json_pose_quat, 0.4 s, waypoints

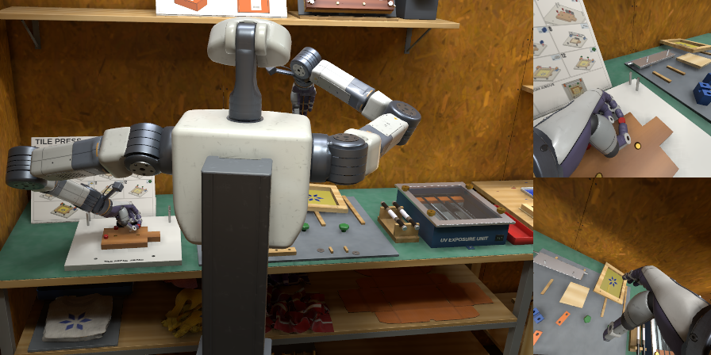R 612 -125 405, 0 0 -100, 100 0 0, 96, tips 15 -12 123, 21 106 124, 4 106 125, -13 107 122, -28 104 102. L 510 372 38, 0 -58 -82, -100 6 -5, 3, tips 17 -33 106, 18 -58 108, 6 -45 65, -10 -42 58, -22 -41 52. Base. Camera -1139 -86 869, 93 3 -36, 4 -100 4
{"right": {"position": [0.612, -0.125, 0.405], "rotation": [0.000, -0.707, -0.707, 0.000], "gripper": 0.096, "thumb": [0.015, -0.012, 0.123], "index": [0.021, 0.106, 0.124], "middle": [0.004, 0.106, 0.125], "ring": [-0.013, 0.107, 0.122], "little": [-0.028, 0.104, 0.102]}, "left": {"position": [0.510, 0.372, 0.038], "rotation": [0.206, 0.648, -0.698, 0.224], "gripper": 0.003, "thumb": [0.017, -0.033, 0.106], "index": [0.018, -0.058, 0.108], "middle": [0.006, -0.045, 0.065], "ring": [-0.010, -0.042, 0.058], "little": [-0.022, -0.041, 0.052]}, "base": [0.000, 0.000, 0.000]}

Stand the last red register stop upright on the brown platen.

{"right": {"position": [0.612, -0.125, 0.406]}, "left": {"position": [0.510, 0.372, 0.033], "gripper": 0.002, "thumb": [0.017, -0.034, 0.105], "ring": [-0.010, -0.042, 0.057], "little": [-0.021, -0.041, 0.052]}}
